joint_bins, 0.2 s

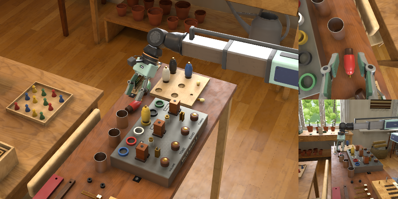R joints -1 88 132 136 36 -78 -79, 815 141 76, 17 58 -80, 96 -26 1, 41. Torso joints 637. Base. Camera 132 1300 1204, 36 -67 -65, -89 -46 -1

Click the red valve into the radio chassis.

131 124 128 128 141 129 119 109 128 128 128 128
